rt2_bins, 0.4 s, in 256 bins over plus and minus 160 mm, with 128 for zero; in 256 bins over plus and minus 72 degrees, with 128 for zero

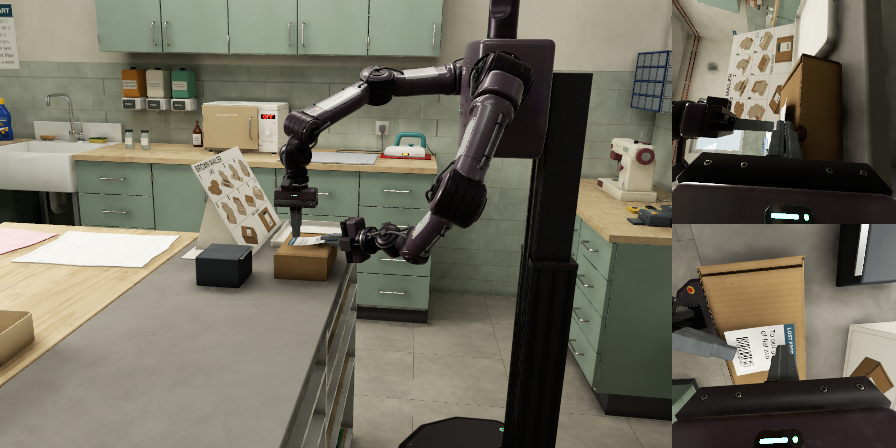R 556 41 94, -1 0 -100, 100 1 -1, 0. L 473 46 79, 86 -49 -17, -19 0 -98, 0. Base. Camera 253 1525 517, 13 -96 -26, -99 -13 2

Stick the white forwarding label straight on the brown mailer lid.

0 128 127 116 128 128 128 255 128 128 128 128 128 128 255 128 128 128
